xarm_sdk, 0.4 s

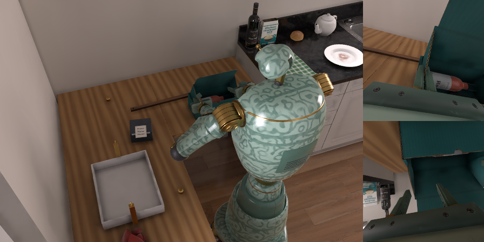R 458 -49 189, 90 4 -43, -8 99 -7, 66. L 515 172 125, 95 -7 -31, -7 -100 1, 2. Base. Camera -820 810 1467, 65 -26 -72, -40 -92 -2
right.set_servo_cartesian([458.2, -49.2, 189.2, -170.2, 64.3, -166.8])
right.set_gripper_position(509)
left.set_servo_cartesian([515.4, 171.9, 125.5, 178.5, -71.7, -2.8])
left.set_gripper_position(17)
base.move(0.0, 0.0, 0.0)

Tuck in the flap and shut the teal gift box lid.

right.set_servo_cartesian([449.8, -6.9, 272.4, -155.5, 54.0, -128.9])
left.set_servo_cartesian([514.0, 170.8, 121.7, 178.8, -70.4, -3.5])
left.set_gripper_position(0)
